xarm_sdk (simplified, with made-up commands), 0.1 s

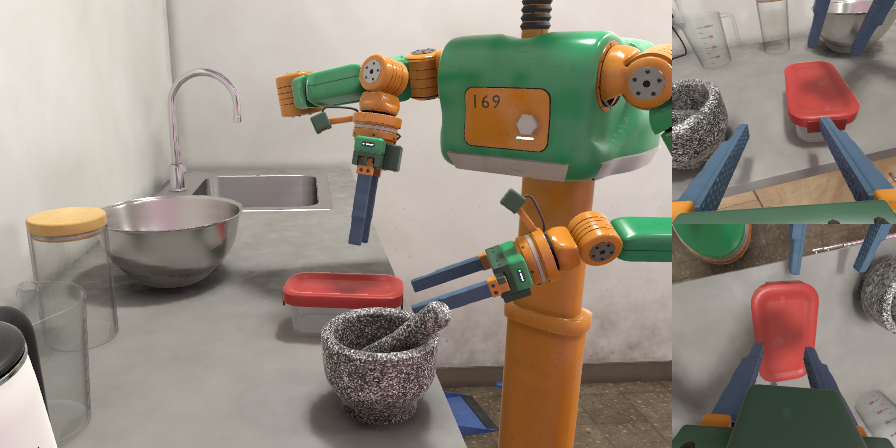R 324 -116 136, 25 1 -97, 85 48 22, 45. L 332 -1 76, 54 -75 -38, -81 -58 0, 80. Camera 960 418 378, -71 -65 -26, -67 74 -1
right.set_servo_cartesian([324.1, -116.3, 135.8, 167.1, 6.1, 117.9])
right.set_gripper_position(482)
left.set_servo_cartesian([332.2, -1.4, 75.8, 179.7, -68.0, -54.1])
left.set_gripper_position(850)

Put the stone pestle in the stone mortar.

right.set_servo_cartesian([310.3, -132.4, 131.1, 169.9, 13.7, 121.9])
